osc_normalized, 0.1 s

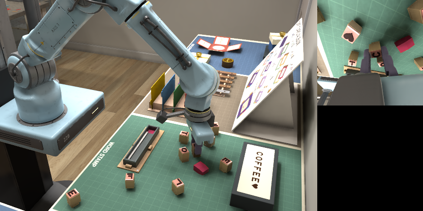R 611 -41 31, 0 0 -100, 52 -85 0, 23. Camera 761 -715 563, -31 80 -52, 93 36 0

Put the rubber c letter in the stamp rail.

[0.000, 0.000, 0.019, 0.000, 0.000, 0.000, 0.99]
